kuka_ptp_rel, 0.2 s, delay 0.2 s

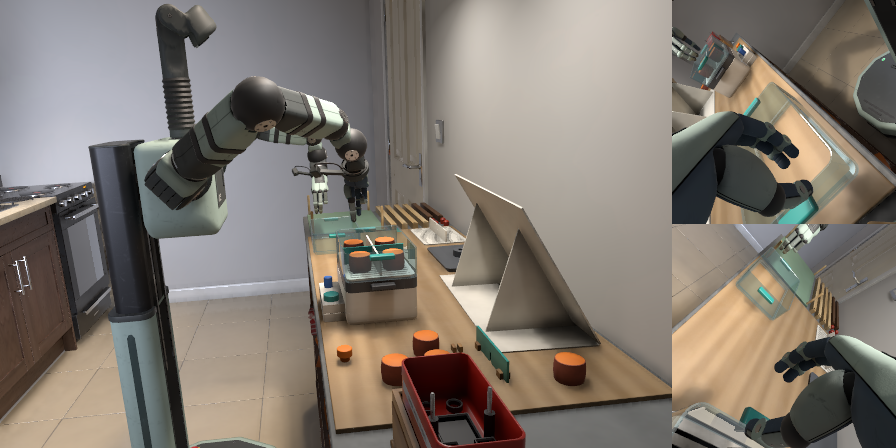R joints 131 41 55 112 31 -26 -85, 456 -87 196, 2 0 -100, 21 98 0, 49, tips 13 8 104, 20 70 105, 5 70 105, -9 34 55. L joints 138 69 29 84 69 -54 -167, 389 416 111, 0 -1 -100, 0 100 -1, 22, tips 12 -22 104, 20 -57 105, 5 -56 105, -8 -34 55. Torso joints 754. Base. Camera 320 -1287 462, 7 97 -23, 99 -9 -6

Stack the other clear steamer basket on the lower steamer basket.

R: PTP_REL {A1 -4.66, A2 -7.24, A3 3.41, A4 -4.06, A5 -0.22, A6 2.64, A7 1.19}
R: GRIP(50.0)
L: PTP_REL {A1 0.09, A2 0.10, A3 0.02, A4 0.14, A5 0.04, A6 0.12, A7 0.05}
L: GRIP(22.0)
